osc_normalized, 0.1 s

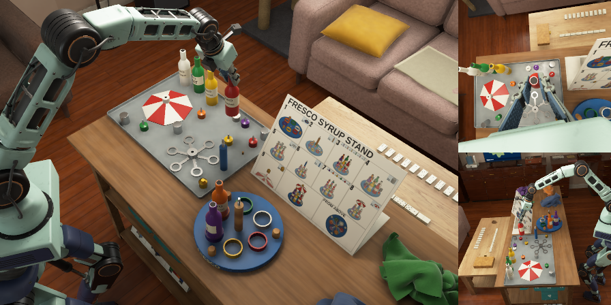R 651 320 288, 34 27 -90, 62 -78 0, 20. Base. Camera 376 -715 1184, 16 63 -76, 97 -26 -1

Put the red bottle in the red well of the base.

[-0.015, -0.152, 0.018, 0.002, 0.008, 0.021, 1.00, 0.000, 0.000, 0.000]
